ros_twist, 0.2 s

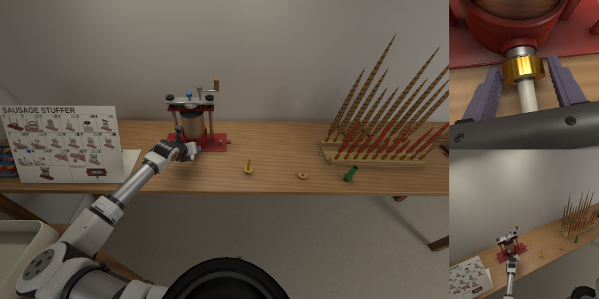R 827 151 39, 71 -21 -67, 0 -95 30, 52. Base. Camera 251 1 616, 71 1 -70, 1 -100 0

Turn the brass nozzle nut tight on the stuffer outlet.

twist: {linear: {x: -0.002, y: 0.012, z: 0.000}, angular: {x: -1.40, y: -0.01, z: 0.01}}
gripper: {position: 0.052}
cmd_vel: {linear: {x: 0.000, y: 0.000}, angular: {z: 0.00}}
